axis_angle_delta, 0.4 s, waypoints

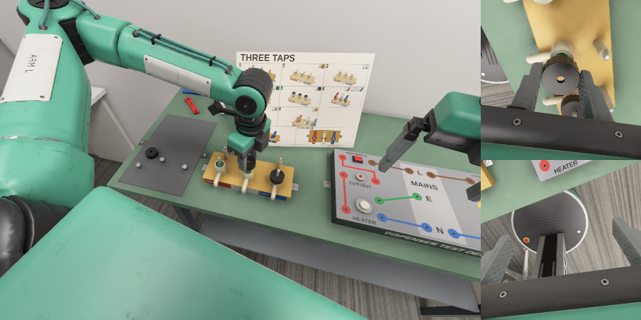R 395 -155 288, 0 0 -100, 0 -100 0, 110. L 434 156 111, -1 0 -100, 97 -22 -1, 40. Base. Head 25 52. Camera 123 32 544, 55 26 -79, 43 -90 0

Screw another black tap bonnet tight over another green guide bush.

right position: 0.0 0.0 0.0
left position: 0.0 0.1 -0.4; rotation: 0.47 -0.08 -0.88 0.1; gripper: 3.1
base: 0.0 0.0 0.0
